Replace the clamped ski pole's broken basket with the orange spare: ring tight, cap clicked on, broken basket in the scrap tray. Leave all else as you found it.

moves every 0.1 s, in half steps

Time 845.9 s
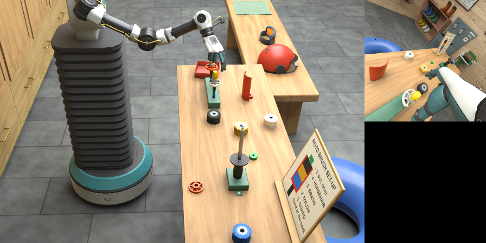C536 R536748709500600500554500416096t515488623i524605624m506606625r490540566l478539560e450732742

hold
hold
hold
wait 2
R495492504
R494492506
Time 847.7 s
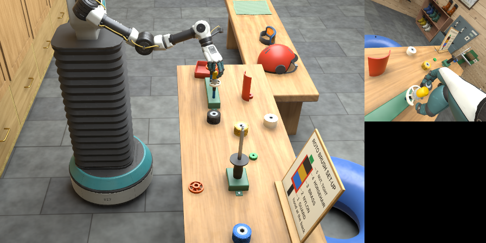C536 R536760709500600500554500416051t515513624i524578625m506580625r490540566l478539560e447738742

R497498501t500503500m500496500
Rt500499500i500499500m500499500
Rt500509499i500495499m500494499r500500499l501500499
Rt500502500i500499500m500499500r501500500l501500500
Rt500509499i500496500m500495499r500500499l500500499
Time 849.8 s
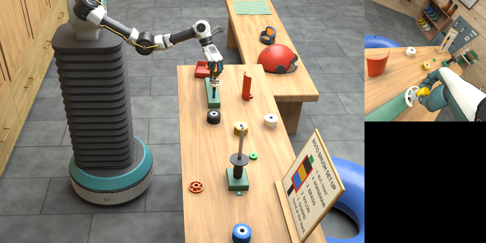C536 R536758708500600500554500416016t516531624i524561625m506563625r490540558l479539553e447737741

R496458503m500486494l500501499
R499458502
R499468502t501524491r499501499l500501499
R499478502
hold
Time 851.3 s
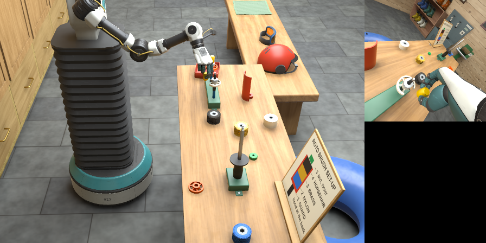C536 R523764705500600500546500411017t515530624i524560625m506563625r490543556l478542550e440746740

R457600509499516502500t500511497
R463604510499514502500i499496499
R472606510500514500500
R480604508500514500500t501511497
R488592505500514500500
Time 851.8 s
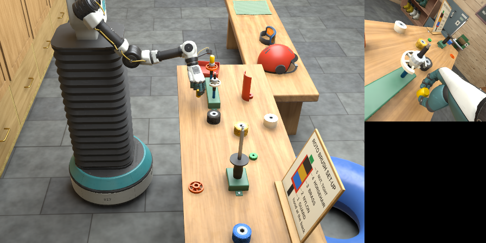C536 R516790707500600500535500406017t515530624i524561625m507563625r490543556l478542550e429756742

R494576503500512500500
R495556504m499494498
R496534503
R496516503
hold
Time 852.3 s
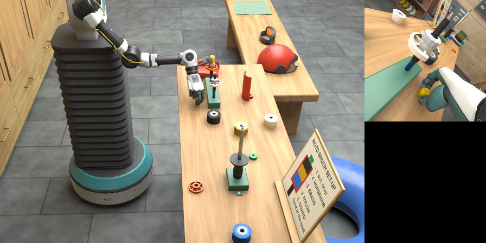C536 R516801707500600500531500405017t515530624i524561625m506563625r490543556l478542550e428758743

hold
R499496502500500500500
hold
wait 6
Rt500510498i499496499
R499500502500498500500t500505499i499498499m500497499
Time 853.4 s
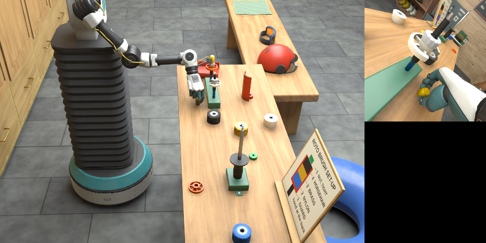C536 R516800707500600500531500405018t515530624i524561625m506563625r490543556l478542550e428757743

R498502504500496500500t500499500i500501500m500501500
R496502503500498500500t500498500i500502500m500503500
R496502503500502500500t500496500i500504500m500505500
Rt500488500i500514500m500512500r500498502l500499502
R499494502t500488500i500515500m500512500r500499504l500499503
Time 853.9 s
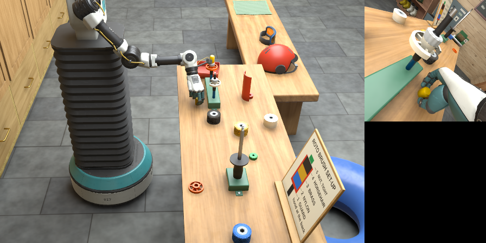C536 R516801707500600500531500405034t515522624i524570625m506572625r490542557l478541551e428758743

R499478502t500492500i500511500r500498507l501498506
R499462502l501499503
R499446502500498500500r500500504l501498504
R497438501500496500500r500500502l501499503
R501420494500490500500r500500502
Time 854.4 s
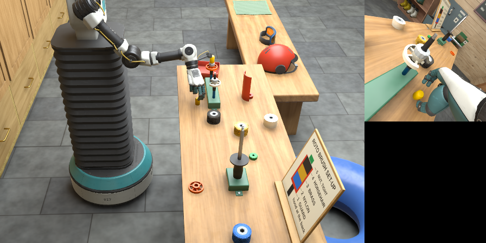C536 R516791707500600500533500406046t515516624i524577625m506578625r490541564l479539558e429757743

R508408489500484500500r500500502l500500502
R525400484500480500500r500500502
R540404485500480500500r500499501l500500501
R557420494500482500500r500499501
R569438507498482499500
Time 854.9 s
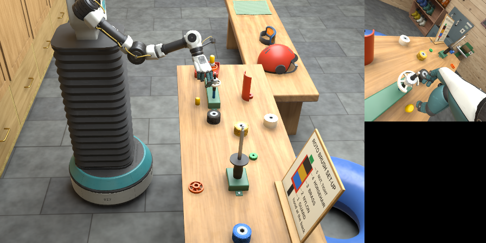C536 R525770704500600500547500412046t515516624i524577625m506578625r490540566l479539559e437749739

R568462521498484499500
R557482526500486500500
R534502521500492500500
R515510510
R501512503
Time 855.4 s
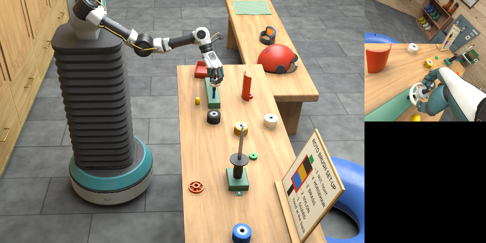C536 R536769708499600500554500416046t515516624i524577625m506578625r490540566l479539559e445740742

R499506502
hold
hold
hold
Rt500506500i500494500m501494500
Rt500512500i500488500m501488500
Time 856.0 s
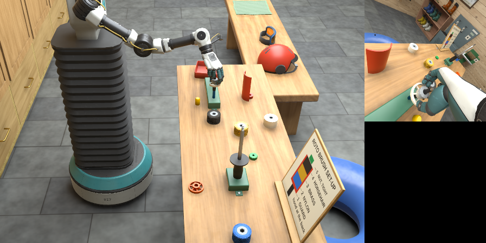C536 R536770708500600500554500416041t515519624i524574625m506575625r490540566l479539559e445740742

Rt500512500i500488500m500488500
Rt500504500i500496500m500496500
Rt500505499i499499500m500498499r500500499
Rt501513496i499495498m500495497r500500497l500500498
Rt502520494i499491497m499491496l501500497
Rr500500497
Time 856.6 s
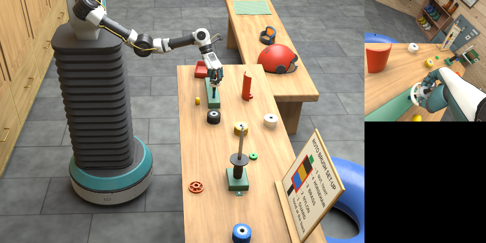C536 R536770708500600500554500416024t516527624i524566625m506567625r490540563l479539557e445740742

R497494501500498500500t501520494i499490498m499490497r500500497l501501497
R497494501500486500500m500490497r500500497
R497494501500472500500t501516495i499492498m500491497r500500497l500500498
R496494500499464497500t500513496i499494498m500493498r500500497l500500498
R497494501499460497500t500515496m500493498l500500498
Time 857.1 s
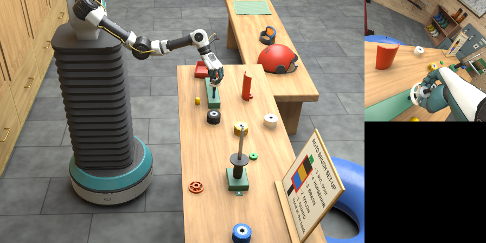C536 R536770708500600500569500427025t516527624i524566625m506566625r490540559l479540554e443743740

R497494501500460500500t500517495i499493498m500492497r500501497l500501498
R497494501500460500500t500519495i499491498m500491497l500501498
R497494501500460500500t500520494
R497494501500464500500r499501499l500501499
R497494501500476500500i498491497
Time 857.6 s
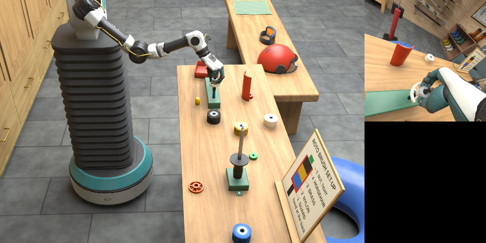C536 R536770708500600500588500452024t516527624i524565625m506566625r490541557l478541551e440746735

hold
Rr500502499
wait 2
R500496500t500510498i499495499m500495499r499500500
R501496498t500499500i500499500m500499500r500499500
R503496499t500498500i500502500m500502500
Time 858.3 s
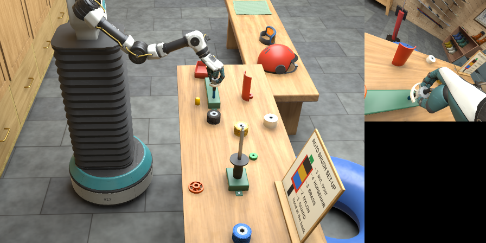C536 R536770708500600500589500454026t516525624i524566625m506566625r490543556l478541551e439746734

R505496498t500497500i500505500m500505500
R514496503500502500500t499492500i500512500m500512500r500499502l500499501
R527498505t499478499i500522500m500522500r500498506l501497503
R530496495500502500500t499475498i500521500m500521500r500500505l501498505
R527496478500502500500t500479498r500499503l500499503
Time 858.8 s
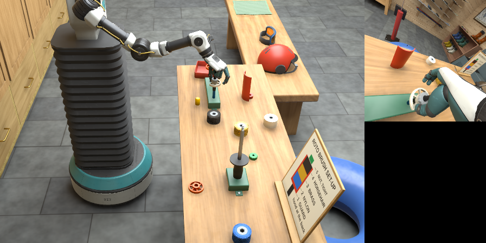C536 R541770707500600500588500453068t515504624i524586625m506587626r490540561l479539554e443742735

R514496457498504499500t500495500i500506500r500500502l500500502
R505496448t500503501r500500502l500500502
R512494452t498509502r500500502
R530494466501502498500t499513502r500500502
R540496497501504498500t502512501r500500502l501500502
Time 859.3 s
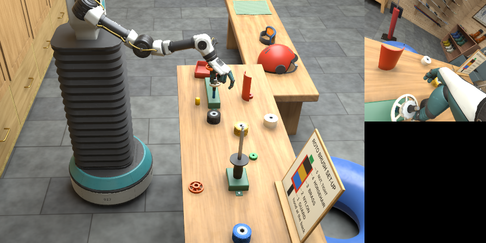C536 R545769697500600500588500452080t513498624i524592625m506592625r490540564l478539557e448734730

R538498522t502509501r500500502
R520496543498504499500t501501500r500500502
R498492546t500497500l500500501
R475494539
R461496527500502500500t500494499
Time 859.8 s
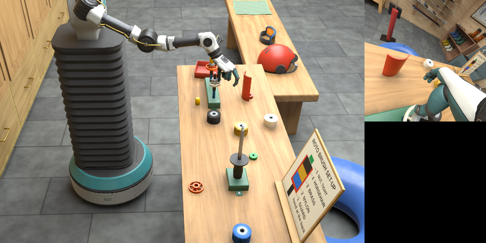C536 R550769705500600500586500449070t517507625i524592625m506592625r490540566l479539559e450731735

R452498504500504500500t498492499
R455498483t495491499
R469498461500502500500
R489498449499502502500t492499499
R512496452499502502500t492504500
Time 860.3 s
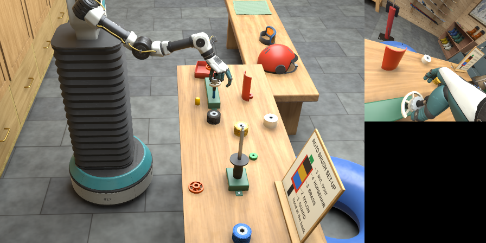C536 R542769701500600500585500447084t516493623i524592625m506592625r490540566l479539559e445739732

R531496467500502500500t495507500
R542496493t499507501
R538496518498504499500t501505501
R520492540t503502501
R498492546t504500501
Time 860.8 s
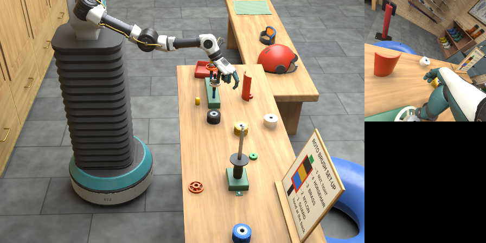C536 R550769699500600500583500445074t511504624i524592625m506592625r490540566l479539559e452728733

R477496542500502500500t505497500
R461498531500504500500t504493499
R452500509t501490499
R453500486500504500500t497490499
R468498462t494493499
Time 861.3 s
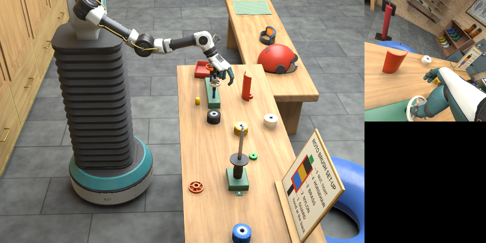C536 R544769705501600500582499443078t522499624i524592625m506592625r490540566l479539559e446738735

R483498450499502502500t492498499
R508496450499502502500t492503500
R530496461t493508500
R540496489500502500500t498507501
R539496516500504500500t501506501
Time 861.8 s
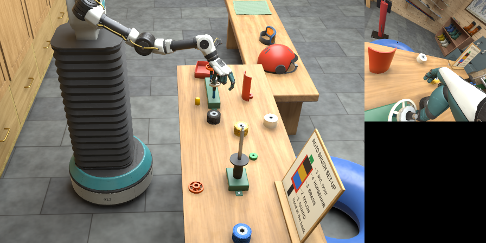C536 R546769695499600500581501441079t511499623i524592625m506592625r490540566l479539559e450731731

R522494539t502504501
R501492548499504497500
R478496545t504499500
R462498532500504500500t504494500
R451500510t501491499
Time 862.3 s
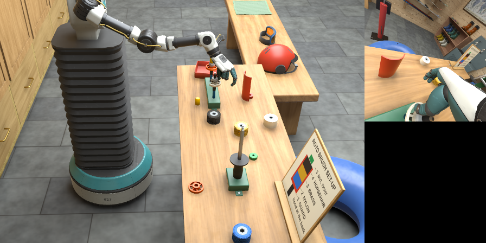C536 R548769705500600500579500439069t518508625i524592625m506592625r490540566l479539559e450733736

R453498486t498491499
R465498463499502502500t495492499
R482498449t492497499
R504498450498504499500t491503500
R524496459t494507500
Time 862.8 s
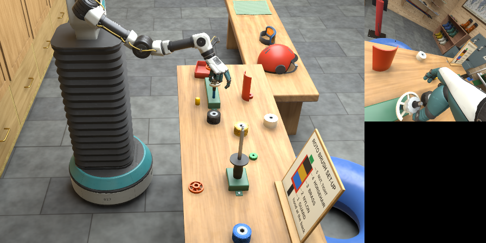C536 R541769697500600500578500437082t513496623i524592625m506592625r490540566l479539559e446737732

R538496488500504500500t499506501
R538496514t501505501
R525494538t503503501
R505494546498502499500
R481496544498504499500t504498500
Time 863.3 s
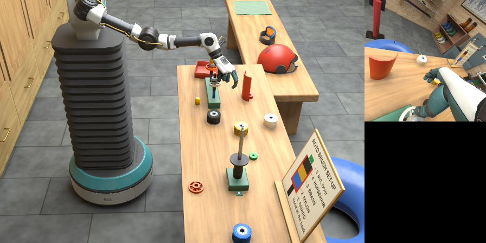C536 R550768700500600500577500436072t514506625i524592625m506592625r490540566l479539559e452727735

R462498529t502495500
R448498504500504500500t499495499
R443496483t496495499
R446494494500502500500t494499499
R456490519500502500500t494503500
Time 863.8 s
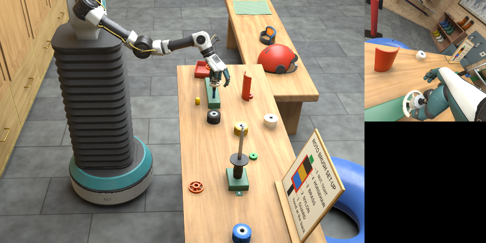C536 R539768702501600500574499433079t516498624i524592625m506592625r490540566l479539559e444740735

R473492538t498503500
R487490534
R494492520t501502501
hold
R497496501
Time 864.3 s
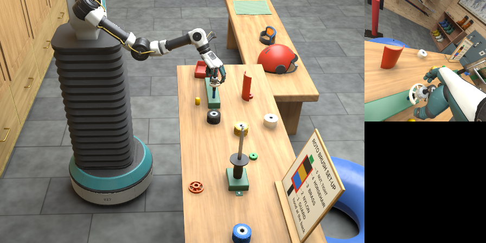C536 R536767708500600500574500433076t515501624i524592625m506592625r490540566l479539559e442744738

hold
hold
hold
Rt500504500i500494500m500494500
Rt500510500i500488500m500488500
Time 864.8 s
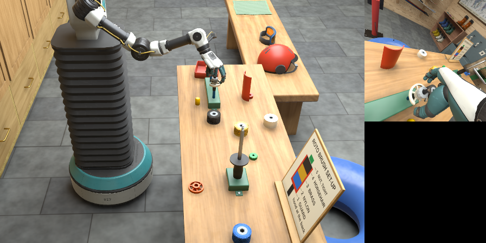C536 R536767708500600500574500433071t515503625i524589625m506589625r490540566l479539559e442744738

Rt500510500i500488500m500488500
Rt500510500i500488500m500488500
Rt500509500i500488500m500488500
Rt500509500i500488500m500488500
Rt500510500m500489500
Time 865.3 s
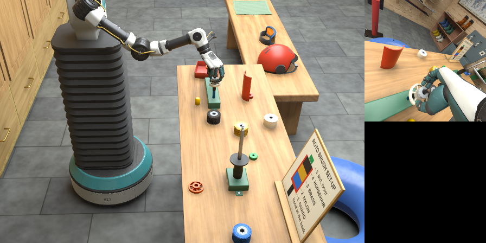C536 R536767708500600500574500433036t515518625i524570626m506570626r490540566l479539559e442744738

Rt500511500i500494500m500495500
Rt500501499i500498499
Rt500503499i499496499m500497499r500500498l500501499
R496494503r500500497l501500497
R496476503t500505499i499495500m500495499
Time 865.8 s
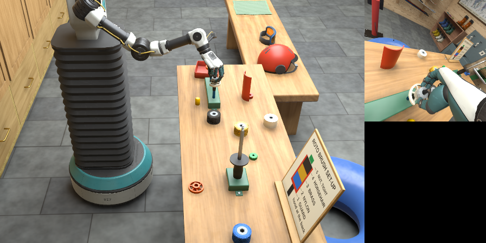C536 R536767708500600500574500433027t515524624i523566625m506566625r490540564l479539558e442744738

R496456503r500500497l501500497
R498438504t500505499i500495499r500500497
R497436501t500506499i500495499m500496499l500500498
R489446494r500500497l500501498
R479466484t501507499
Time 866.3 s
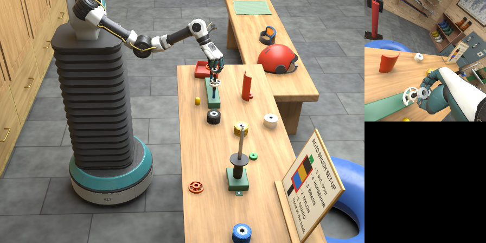C536 R535755707500600500574500433026t515523624i524564626m506564625r490540560l479540554e445740738

R462506473r500501498l500501498
R448540466
R440572464
R442590469r499501499l500501499
R448602474
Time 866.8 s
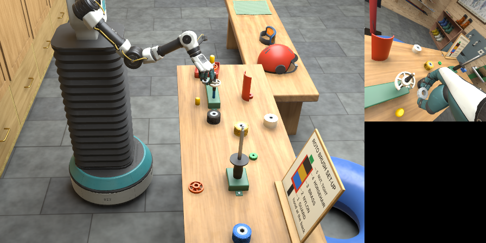C536 R523769699500600500574500433026t515523624i524564626m506564625r490542558l479541552e434751730

R452606479
R458610485
R465610486
R473600490
R482590495
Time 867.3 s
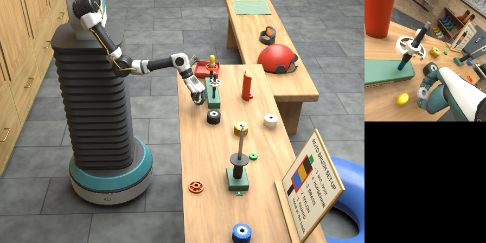C536 R514796695500600500574500433026t515523624i524564626m506564625r490542558l478541552e419762727

R492566498
R497542501
R497518501
hold
hold
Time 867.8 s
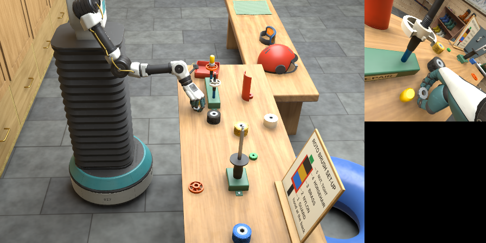C536 R514804694500600500574500433026t515523624i524564626m506564625r490542558l478541552e417763727

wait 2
R499500502500498500500t500503499i500498499m500499499
R499502502500496500500t499500500i500501500m500500501
R496502503499498502500t500498500i500502500m500502500
R496504503499502502500t500496500i500505500m500505500
Rt500490500i500514500m500514500r500500502l500500502
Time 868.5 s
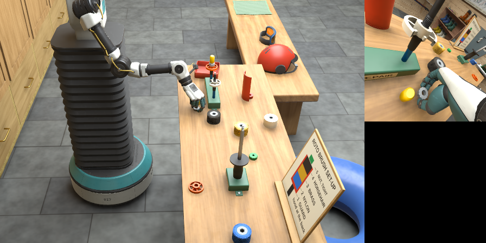C536 R514804694500600500575500433029t515522624i524565625m506565625r490542558l478541552e417763727

R499504502500502500500t500488500i500516500m500516500r500499505l501498503
Rt500488500i499515500m500514500r500500504l501498503
Rt500491500i499510499m500510499r500500503l500499503
Rr500500502
R496494503t500481499i500514499m500516499r500500502l500500502
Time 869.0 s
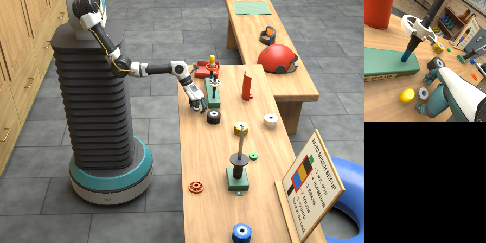C536 R514804694500600500574500433057t515512624i523583624m506584624r490541563l478540556e417763727

R495478504t500476498i500511500m500512500r500500502
R501454507500506500500t500479498i501507501m500507501r500500502l501500502
R509432509500518500500t500500501
R523420517500528500500t500509502r500499501
R538418527498536499500m500499500r500499501l500500501
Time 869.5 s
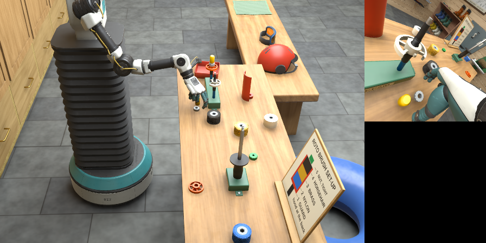C536 R516794696500600500567500426084t515495624i524593625m506594625r490541565l479540559e422761729

R550420534500538500500t500506500
R557422537500538500500
R559426538500538500500t500501500
R556430539500538500500
R549438535498532499500
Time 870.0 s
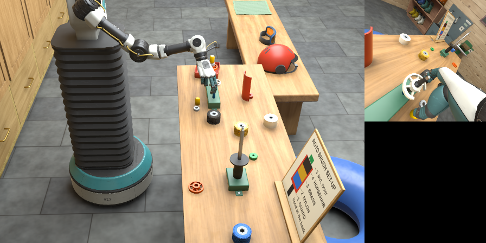C536 R530776704500600500539500408078t515500624i524593625m506593625r490540566l478539559e442744740

R540454528498524499500
R524480519500516500500
R510502510
R501514503500502500500
R497510501
